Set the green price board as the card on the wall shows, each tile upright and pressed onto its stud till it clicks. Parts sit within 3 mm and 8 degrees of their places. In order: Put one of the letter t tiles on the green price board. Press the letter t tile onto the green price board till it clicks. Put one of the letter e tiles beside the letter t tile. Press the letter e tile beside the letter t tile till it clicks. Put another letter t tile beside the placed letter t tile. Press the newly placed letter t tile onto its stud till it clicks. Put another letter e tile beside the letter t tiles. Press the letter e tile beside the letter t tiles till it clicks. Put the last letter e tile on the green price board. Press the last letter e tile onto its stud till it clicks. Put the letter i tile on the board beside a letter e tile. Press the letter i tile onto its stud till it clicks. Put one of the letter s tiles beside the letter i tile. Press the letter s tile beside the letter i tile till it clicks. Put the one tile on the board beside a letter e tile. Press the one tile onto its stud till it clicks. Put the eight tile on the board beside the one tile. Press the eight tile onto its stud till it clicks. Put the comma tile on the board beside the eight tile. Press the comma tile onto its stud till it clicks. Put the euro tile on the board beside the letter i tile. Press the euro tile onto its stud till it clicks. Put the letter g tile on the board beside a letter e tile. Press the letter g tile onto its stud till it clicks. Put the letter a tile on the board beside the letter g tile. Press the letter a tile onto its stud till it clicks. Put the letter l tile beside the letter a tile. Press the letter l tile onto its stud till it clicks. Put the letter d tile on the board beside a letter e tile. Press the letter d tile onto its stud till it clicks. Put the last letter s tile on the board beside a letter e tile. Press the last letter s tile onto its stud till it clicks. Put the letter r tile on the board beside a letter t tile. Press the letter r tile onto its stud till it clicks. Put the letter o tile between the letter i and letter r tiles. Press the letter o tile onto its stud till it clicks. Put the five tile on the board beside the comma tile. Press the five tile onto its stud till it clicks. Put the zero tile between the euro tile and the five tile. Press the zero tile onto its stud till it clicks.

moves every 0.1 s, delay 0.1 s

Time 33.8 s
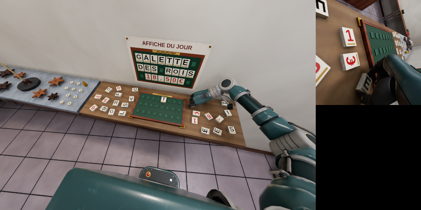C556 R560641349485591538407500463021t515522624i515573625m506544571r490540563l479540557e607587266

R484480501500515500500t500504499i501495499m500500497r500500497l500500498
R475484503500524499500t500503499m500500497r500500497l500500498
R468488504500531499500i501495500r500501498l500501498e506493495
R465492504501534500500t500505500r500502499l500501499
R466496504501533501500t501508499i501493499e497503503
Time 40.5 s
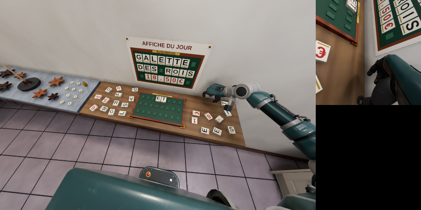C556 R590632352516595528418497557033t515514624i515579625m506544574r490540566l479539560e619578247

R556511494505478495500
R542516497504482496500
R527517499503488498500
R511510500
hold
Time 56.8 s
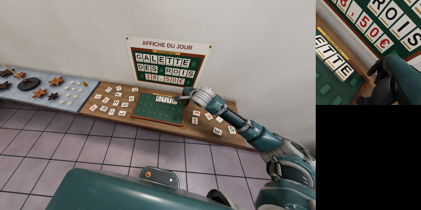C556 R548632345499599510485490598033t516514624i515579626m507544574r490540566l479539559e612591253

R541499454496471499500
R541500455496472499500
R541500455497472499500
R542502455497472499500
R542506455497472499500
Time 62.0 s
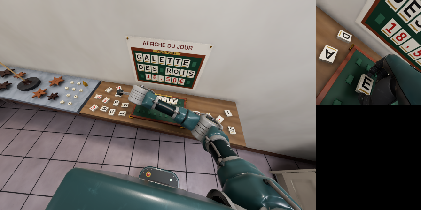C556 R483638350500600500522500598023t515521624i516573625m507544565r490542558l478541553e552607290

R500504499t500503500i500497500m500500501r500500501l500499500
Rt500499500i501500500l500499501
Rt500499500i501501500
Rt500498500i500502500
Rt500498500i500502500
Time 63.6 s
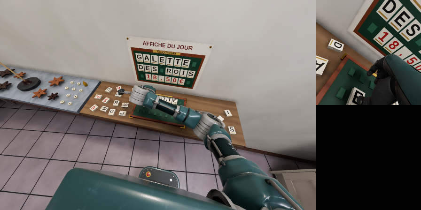C556 R485635358503599514522485596032t515514624i516579626m507544574r490542564l478539560e553605292

R500516498
R500521498r500499501
R501521499r500499501
hold
Rt502495502
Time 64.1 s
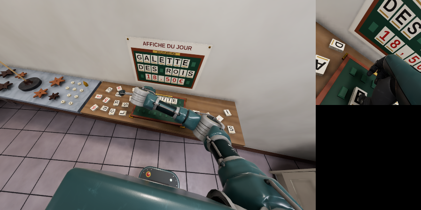C555 R484637359501599514522486597028t514518623i516579626m507544574r490540566l478539560e553606293

hold
R502517501t503494503e502503498
R502503502t503493503e502497502
R503490502t503492502e503494504
R511487499501500499500e512496501
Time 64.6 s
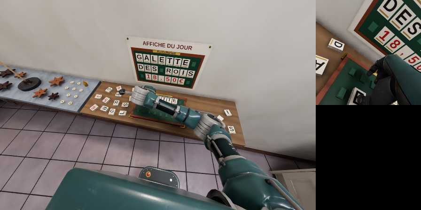C556 R486635358503599513522487597034t516512626i516579626m507544574r490540566l478539560e554604292

R523488493501499500500t500500499e524498496
R540493490500497500500t499503499e540499489
R552497489499496500500e551498482
R558499489498496500500e555496477
R558500488498496500500e555494473
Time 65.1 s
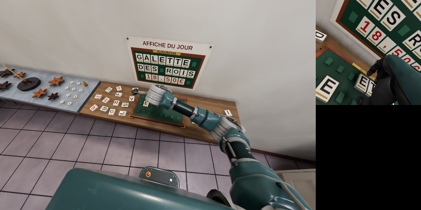C556 R505632354502599513518487598033t516514625i516579626m507544574r490540566l478539560e569604288

R558500488498496500500e553491470
R558500489498496500500e551488467
R557500489498495500500e547485464
R557500489498495500500e544482462
R558500489498496500500e540479461
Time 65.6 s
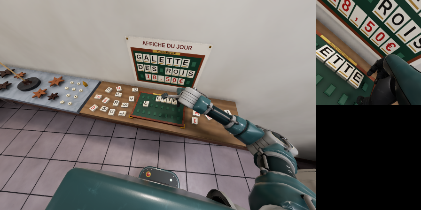C556 R540632347501600509508491599033t516514625i516579626m507544574r490540566l478539560e602596266

R558500489498496500500e536477460
R558500489497496500500e532475461
R558499489497496500500e527474462
R558500489498496500500e523473463
R557500489498496500500
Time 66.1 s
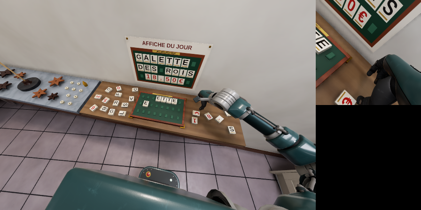C556 R572631341500600505501495600033t516514625i516579626m507544574r490540566l478539560e618582245

R557501489498496500500
R557502489498496500500
R557506488498496500500
R555509489498496499500
R544514491499497499500
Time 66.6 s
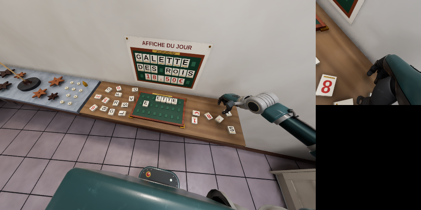C556 R600633336500600501494499600033t516514625i516579626m507544574r490540566l478539560e623573233

R529516494499498500500
R514511496
hold
R499500499
hold
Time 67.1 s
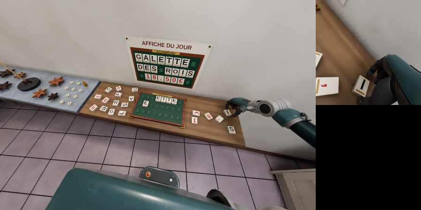C556 R612639333500600500491500600033t516514625i516579626m507544574r490540566l478539560e623572230

R498500500
R498505500
R498509499
R498510499
R498507499t499503500i499497500
R498504499t499505500i499495500
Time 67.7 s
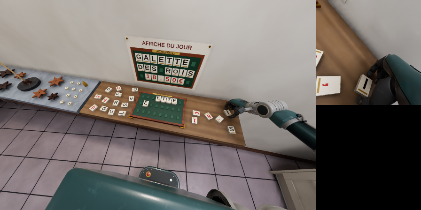C556 R611642333500600500492500600033t516514625i516579626m507544574r490540566l478539560e623573230

Ri500495500
Rt500501500i500498500
Rt501511498i502487498m500500499r500500499l501500499
Rt502523495i503475494m500500497r500500497l501500497
R499499499t502525493i503474492
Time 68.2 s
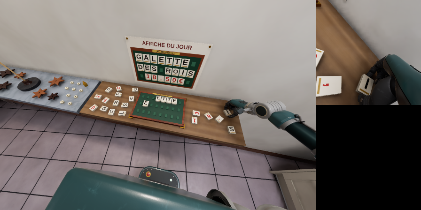C556 R611643334500600501491499600023t515520624i515573625m507544573r490540565l479539559e623573230

R499491499t501517496i502482495m500500497r500500497l501500497
R497483499t501512497i502487497m500500497r500500497
R488477500500501499500t500509498i501491498m500500497l501500498
R476478501500502499500t500507499i501494499m500500497r500500497l500500498
R460482503500504500500t500506499m500500497l500500498
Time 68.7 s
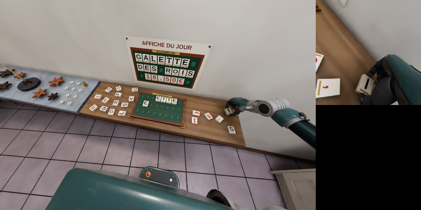C556 R608636334500600500493500600023t515520624i515572625m507544568r490540561l479539555e623571230

R448488503500505500500t500509499i501492499m500500497r500501497l500501498e497507513
R442493503500506500500t501511498i501490498m500500497l500501498e495511519
R441497504500506500500t501512498i501489498m500501498e493515524
R442499504500506500500t501510498m500501498r500501499l500501499
R442499503500506500500i501490498l500501499
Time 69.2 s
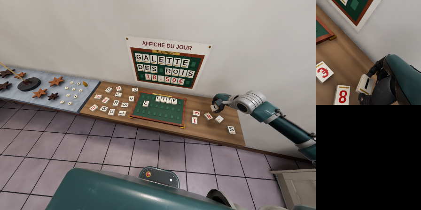C556 R583632336500600500501500600023t515520624i515572625m507544564r490541557l479540552e621576238

R442499503500506500500t501509499r500501499
R442500503500506500500i501491499r499501499l500501499
R442500503500506500500r499501499
R441501503500506500500
R442502503500506500500t501507499i501493499r500501500e465521539
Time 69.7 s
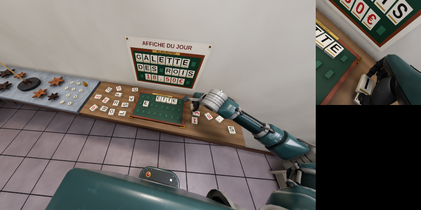C556 R549632338500600500514500599024t515520624i515573626m507545563r490542556l478542551e606593262

R445505503500505500500t500505499i500495499m500500501l501499501e464518536
R456507502501504500500t500503499i500496499m500500502r500500502l501499502e469515526
R469507500500503500500t500502500i500497500m500499504r500499503l501499503
R485505499m500499504r500499503
R495502499t500507499i501493499
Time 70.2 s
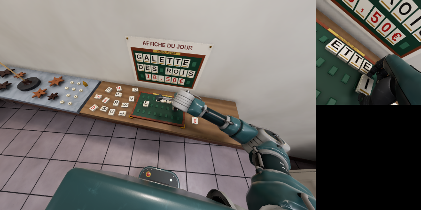C556 R527635340500600500522500598025t515519624i515573626m507544566r490542559l479541553e593600274

Rt500506499i501494499m499500500
Rt500506499
Ri500496499m500500501
Rt500504500r500500501l500499501
Ri500497500m500500502r500499502l500499502
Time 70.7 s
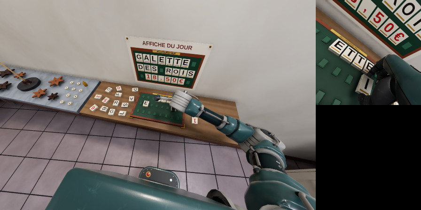C556 R526635340500600500522500598024t515519624i515573626m506544567r490542560l479541554e592600274

R499500500t501505500i501495500m500500502
Ri501495499m500500501
Rt500504499
Rt500503499i500496499m500500501
Ri500497500r500500501l501500501
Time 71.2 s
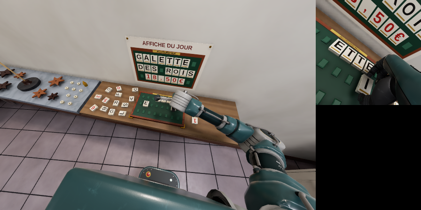C556 R526635340500600500522500598024t515519625i515572625m506544569r490541562l478540556e592600274

R499502499t500506499i500496499
R499507500t500510499i501491499m500500499r500500499l500500499
R499510500t500509499m500500497r500501497l500500498
R499509500t500509499
R498506499t500504499i500495499m500500499r500500499
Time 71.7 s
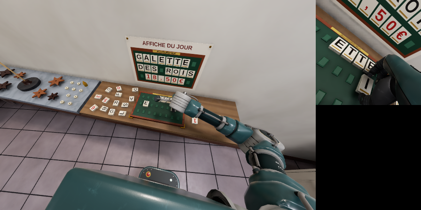C556 R527639340500600500522500598023t515520624i515573626m506544568r490541560l478540555e592602273

Rt500500499i500500499m500500502r500500502l500500501
Rt500499500i500501500
Rt500499500i500502500r500500502
Rt500498500i500502500
Ri500502500
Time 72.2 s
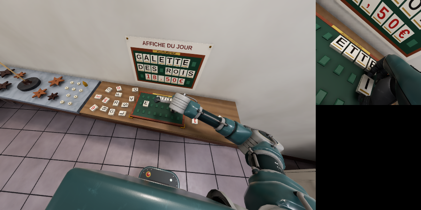C556 R526640340500600500522500598027t515517624i515574625m506544569r490541562l478540556e592602273

Ri500502500
Ri500503500
R499495500t500498500i500506500m500500501l501500501
R499488500i500507500m500500503r500500502l500500502
R500485503503500499500i500507500m500500504l501499502
R501489510507500498500i500503500r500500502l500500502
R503494514509500498500i500499500m500500502r500500502l500500502
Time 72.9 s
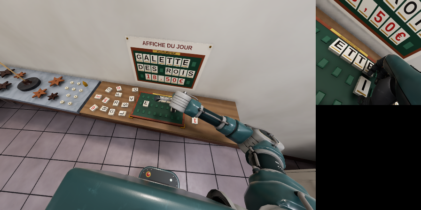C556 R527635342501600503522497598033t514515624i515582625m506544573r490541564l479539558e592601274

R503498516509500498500i500497500
R502503512507500498500r500499501
R500509504504500499500
R499513499
R500518497t501500501e501503495
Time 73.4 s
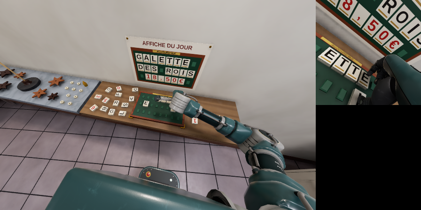C556 R528636348503599515521485596032t514515624i515579625m506543574r490540566l478539559e592602273

R500521498
Rt502497501
Rt503496502
Rt503494502
Rt504494502
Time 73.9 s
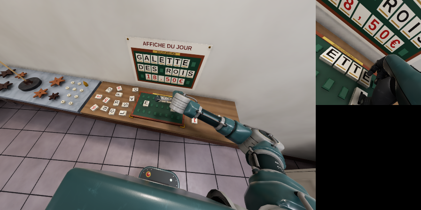C555 R528637349502599514521486597029t513518623i515579625m506543574r490540566l478539559e592602275

R501511500t504493502
R501496501t504492502
R505487499t504492502
R514487492501500500500t501496501
R528492482500499500500t498502499
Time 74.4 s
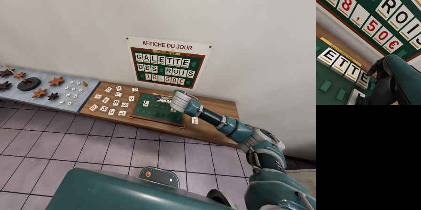C556 R530633347503599513522486597036t517510625i515579625m506543574r490540566l478539559e595599272

R540496475499498500500t498504499e538483466
R549497473498498500500e542476458
R551498472497497500500e540473452
R550499472497497501500e536471449
R550500472497498501500e531467448
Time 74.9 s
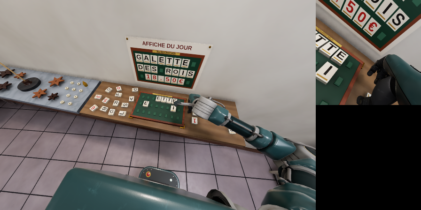C556 R554632334502599510518490598033t516514625i515579625m506543574r490540566l478539559e615588249

R551500472497498500500
R551499472497497500500
R550500471497497500500
R551501472497498500500
R551504472497498501500
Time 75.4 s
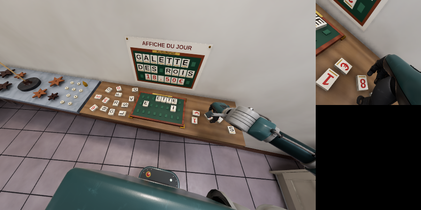C556 R582632319501600505513495599033t515514625i515579625m506543574r490540566l478539559e624566222

R550507472497498501500
R544512476497498500500
R533516482498498500500
R519515489
R507507495
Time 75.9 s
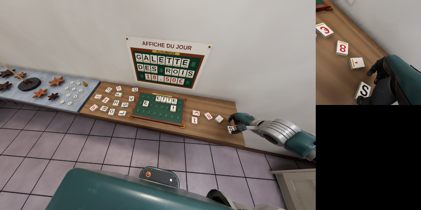C556 R605638306500600500509500600033t515514625i515579625m506543574r490540566l478539559e624554210

hold
hold
hold
hold
R499505500
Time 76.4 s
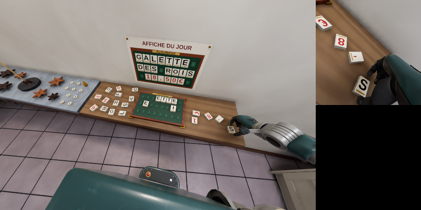C556 R606639306500600500509500600033t515514625i515579625m506543574r490540566l478539559e624554210

R499510500
R498511499
R499508499t499502500i500497500
R499504499t499505500i500495500
Ri500495500
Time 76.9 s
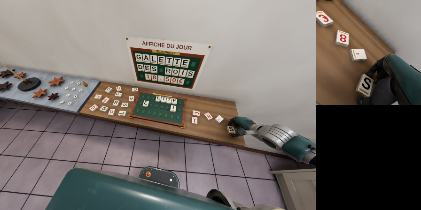C556 R606643306500600500509500600030t515516625i515577625m506543574r490540566l478539559e624556211

Rt500505500i500496500
Rt501510498i501490498
Rt502527493i503474493m500500497r500500497l501500498
R499498500t503531490i504470490
R499491500t502526493i504474493m500500497r500500497l501501497
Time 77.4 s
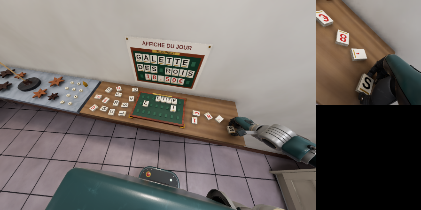C556 R606643306500600500509500600021t515522624i514572625m506544572r490540564l479539558e624556211

R497482500t502522494i504477494m500500497r500500497
R488477504500501499500t501517496i503482496m500500497r500500497l501500498
R476478509499502499500t501512498i501487498m500500497r500500497l500500498
R460483517500502500500t500509498i500490498m500500497r500500497l500500498
R449489522500502500500t500506499i500492499m500500497l500500498
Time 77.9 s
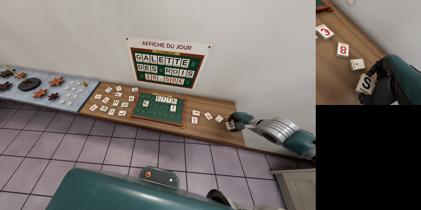C556 R596633310500600500512500599023t515521624i515573625m506544567r490540559l479540554e624558214

R444494525500503500500t500505499i500494499m500500497r500501498l500501498e499537540
R444497525500503500500t501504500i501496500m500501499r499502499l500501499
R443499524500503500500t501503500i501497500m500500501r499502501l500500501
R443500523500503500500m500500503r500500502
R443500524501503499500t500503499i500497499m500500503r500500503l501499502
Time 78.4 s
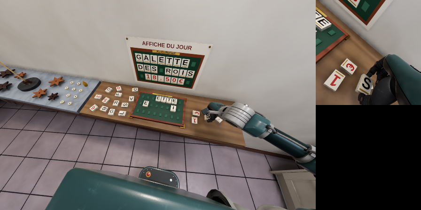C556 R566632324500600500517500599024t515520625i515573626m506544566r490542559l478541554e620580239

R443500525501503499500t500502499m500500503l501499502e471532556
R443503524500502500500t500502500i500498500m500500503r500500502l500500502e467527554
R446505523500502500500t500506499i500494499e464524548
R457507517500502500500t501513498i501488498m500500499
R470507511t501518496i502483496m500500497r500501498l500501498
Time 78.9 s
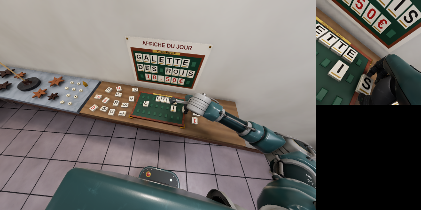C556 R539634336500600500522500598023t515520624i515573625m506544570r490541562l478540556e603595266

R484505505501501500500t501515497i502485497r500500497l501501498
Rt501512498i502487498m500500497r500500497l501501498
Rt500510499i501489498m500500497r500501497l500501498
Rt500508499i501491498m500500497r500501497
R499501500t500506499i500495499m500501498l500500498
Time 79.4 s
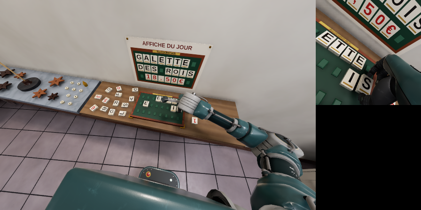C556 R535636338500600500523500597023t515520624i515572625m506544565r490542557l478542553e599597269

R500505500t500505499i500496499m500500501r500500501l501499500
R500509499500499500500t500504500i500497500m500500503r500499502l501499502
R500510499i501496500m500500504r500499503
R499508499m500500502
R499504499t500502499i500498499m500500499r500500499l500500499
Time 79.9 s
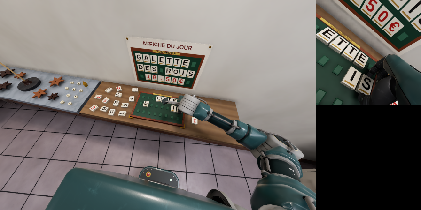C556 R535640338500600500522500598024t515520625i515573626m506544567r490541560l479541554e599599267

Rt500500499i499500500m500500497
Rt500499500i499501500m500500498
Rt500498500i500502500r500501499
Rt500498500i500502500
Rt500498500
Rm500500502r500499502l500500501
R499498500t500498500i500502500
